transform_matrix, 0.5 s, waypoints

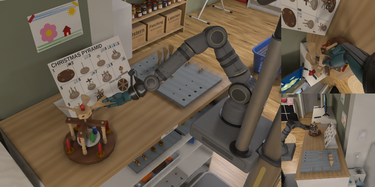R 436 461 197, 32 94 12, 36 -1 -93, 0, tips 13 33 105, 20 43 106, 6 44 105. Base. Camera -309 976 971, 56 -54 -63, -69 -72 1
matrix: 0.876 0.362 0.320 0.436 -0.340 -0.008 0.940 0.461 0.343 -0.932 0.117 0.197; gripper: 0.000; thumb: 0.013 0.033 0.105; index: 0.020 0.043 0.106; middle: 0.006 0.044 0.105
base: 0.000 0.000 0.000

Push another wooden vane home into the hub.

matrix: 0.891 0.363 0.271 0.441 -0.295 0.012 0.955 0.461 0.344 -0.932 0.118 0.197; thumb: 0.014 0.037 0.103; index: 0.020 0.042 0.105; middle: 0.006 0.042 0.104
